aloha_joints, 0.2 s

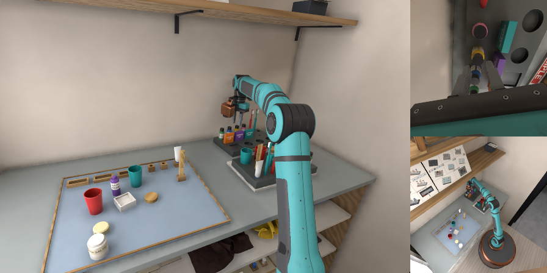R joints 19 26 67 0 86 -132, 873 -274 120, 0 0 -100, -91 -40 0, 31. Camera -88 405 557, 81 -41 -42, -43 -90 5
[0.325, 0.454, 1.172, -0.001, 1.507, -2.311, 0.28]

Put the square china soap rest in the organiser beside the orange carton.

[0.278, 0.387, 1.234, 0.008, 1.516, -2.141, 0.28]
